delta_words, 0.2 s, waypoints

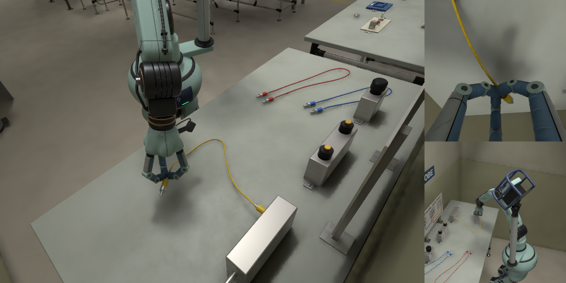R -152 505 384, -12 96 -25, 35 -20 -92, 0, tips 0 1 131, 8 6 131, -8 6 131. Camera 1430, -5 71 71, 100 6 0

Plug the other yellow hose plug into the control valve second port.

R right 49 away 19 tipnear 1 ccw 12 open 20t500519481i476485474m524485474
